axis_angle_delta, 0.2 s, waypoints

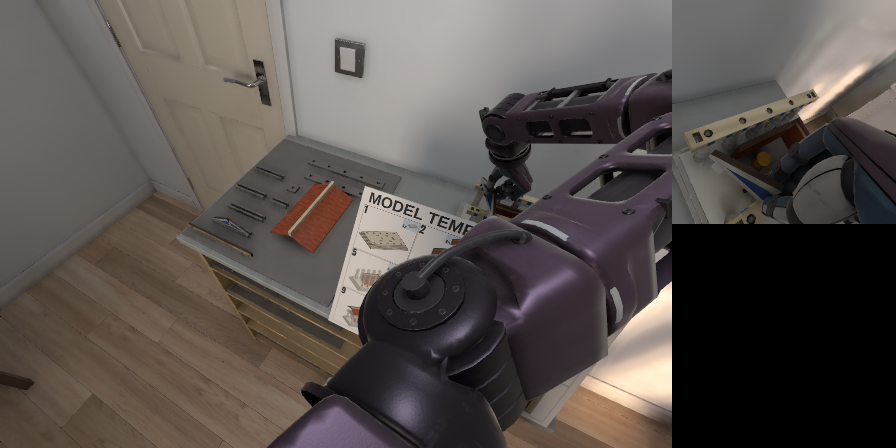R 64 -639 165, 22 3 -97, -83 -51 -21, 4, tips 13 31 105, 20 47 106, 6 47 106, -9 34 53, -18 33 49. Base. Head -56 50. Camera 91 -68 614, 36 -53 -77, -83 -56 0

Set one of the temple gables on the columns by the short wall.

position: -5.5 -1.7 0.1; rotation: -0.04 0.41 -0.91 9.0; gripper: 0.0; thumb: 0.0 0.4 -0.1; index: 0.0 -0.1 -0.1; middle: 0.0 -0.2 -0.1; ring: 0.0 0.0 0.0; little: 0.0 0.0 0.0
head: 0.2 0.0
